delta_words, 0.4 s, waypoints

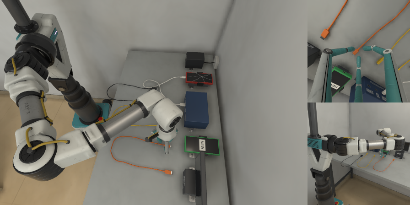R 28 754 246, -1 100 0, -3 0 100, 32, tips 0 -22 199, 20 11 199, -20 11 200. Base. Camera 781, -3 84 53, 100 3 0

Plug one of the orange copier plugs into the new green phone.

R right 1 up 60 cw 8 open 1t500499500i500500500m500500500 B500500500
